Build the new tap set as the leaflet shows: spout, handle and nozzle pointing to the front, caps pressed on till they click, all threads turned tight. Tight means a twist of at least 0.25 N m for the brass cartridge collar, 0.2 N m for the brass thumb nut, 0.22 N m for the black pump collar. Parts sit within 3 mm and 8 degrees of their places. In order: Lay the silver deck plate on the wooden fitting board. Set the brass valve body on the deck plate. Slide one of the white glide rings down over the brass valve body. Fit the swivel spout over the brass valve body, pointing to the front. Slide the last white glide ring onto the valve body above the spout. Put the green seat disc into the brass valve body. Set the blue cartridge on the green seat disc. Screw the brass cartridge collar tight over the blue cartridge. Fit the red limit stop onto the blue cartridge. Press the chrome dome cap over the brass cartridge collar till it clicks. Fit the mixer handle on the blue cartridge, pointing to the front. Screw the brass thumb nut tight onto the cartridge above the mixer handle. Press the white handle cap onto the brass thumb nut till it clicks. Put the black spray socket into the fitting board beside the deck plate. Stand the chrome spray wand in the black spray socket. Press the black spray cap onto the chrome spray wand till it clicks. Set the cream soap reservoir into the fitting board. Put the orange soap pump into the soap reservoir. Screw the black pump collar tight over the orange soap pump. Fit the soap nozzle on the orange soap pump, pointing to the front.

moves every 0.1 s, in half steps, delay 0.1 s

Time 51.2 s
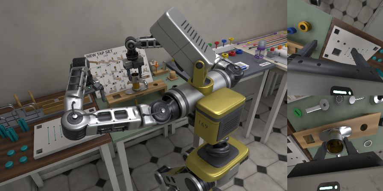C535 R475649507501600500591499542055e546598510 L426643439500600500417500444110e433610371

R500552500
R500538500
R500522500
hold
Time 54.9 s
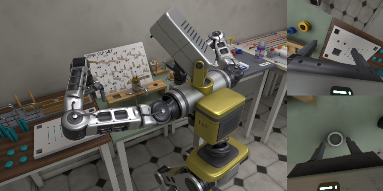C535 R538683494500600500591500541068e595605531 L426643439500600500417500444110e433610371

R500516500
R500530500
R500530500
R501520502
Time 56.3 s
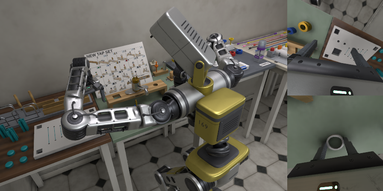C535 R539689494500600500591500541054e594609532 L426643439500600500417500444110e433610371

R476460504e490472494
R453438511e479462491
R434424516e463464487
R424416516e461460486
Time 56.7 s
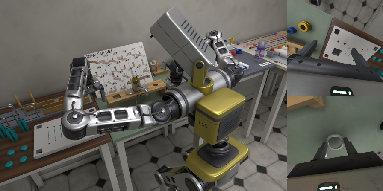C535 R531679495500600500591500541054e591604531 L426643439500600500417500444110e433610371

R424412516
R426410518
R426410518
R426410518
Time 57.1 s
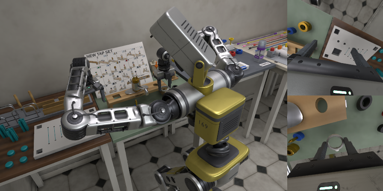C535 R515660499500600500591500541054e582596527 L426643439500600500417500444110e433610371

R424412516
R416422519
R406438519e423482459
R396458520e412494451
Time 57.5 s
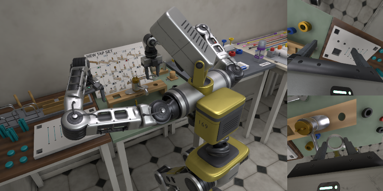C535 R498643503501600500591499541054e570591521 L426643439500600500417500444110e433610371

R392476521501502502500e405510447
R409492516e418518450
R433502514
R463508510
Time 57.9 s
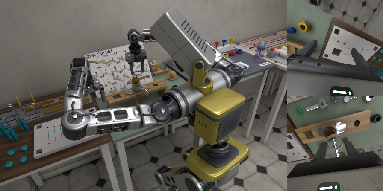C535 R478638506501600499591500541054e550592510 L426643439500600500417500444110e433610371

R486510504
hold
R501502502
hold
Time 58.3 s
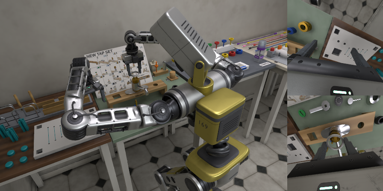C535 R475639507500600500591500541054e546594508 L426643439500600500417500444110e433610371

hold
R500512500
R501524502
R501532502502500499500
